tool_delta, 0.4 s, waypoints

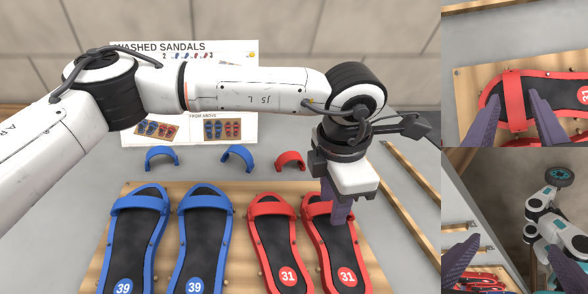R 566 334 -95, -57 79 23, -37 0 -93, 103. L 225 372 240, 26 97 1, 0 1 -100, 44. Base. Camera 437, 0 66 75, 100 0 0

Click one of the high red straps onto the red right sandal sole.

R500500500 L504500484500500500501 B500500500
